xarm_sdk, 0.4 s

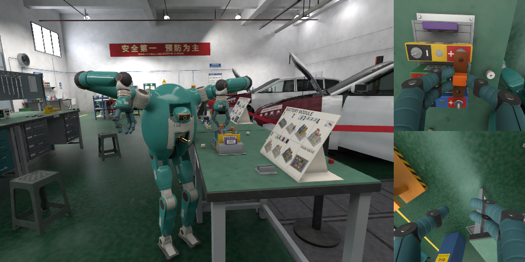R 395 -449 205, 28 -16 -95, -46 84 -28, 31, tips 0 -25 146, 12 24 147, -12 24 147. L 374 137 159, -1 0 -100, -52 -86 1, 17, tips 0 18 145, 12 -15 146, -12 -16 146. Base. Camera 1357 -710 378, -81 55 -19, 56 82 -3
right.set_servo_cartesian([395.3, -448.8, 205.3, -163.6, 9.4, -148.3])
right.set_gripper_position(212)
right.move_thumb(0.0, -24.9, 145.6)
right.move_index(11.5, 23.8, 146.6)
right.move_middle(-11.5, 23.5, 146.6)
left.set_servo_cartesian([373.6, 136.7, 158.6, 179.6, 0.3, -31.1])
left.set_gripper_position(111)
left.move_thumb(0.0, 18.0, 144.6)
left.move_index(11.5, -15.4, 146.1)
left.move_middle(-11.5, -15.8, 145.9)
base.move(0.0, 0.0, 0.0)

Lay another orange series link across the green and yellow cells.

right.set_servo_cartesian([395.3, -448.7, 205.2, -163.6, 9.4, -148.4])
right.set_gripper_position(211)
right.move_thumb(0.0, -24.6, 146.0)
right.move_index(11.5, 23.9, 146.5)
right.move_middle(-11.5, 24.4, 146.6)
left.set_servo_cartesian([374.5, 137.3, 150.1, 179.6, 0.3, -31.1])
left.set_gripper_position(11)
left.move_thumb(0.0, 6.7, 140.2)
left.move_index(11.5, -5.9, 142.9)
left.move_middle(-11.5, -7.4, 143.4)
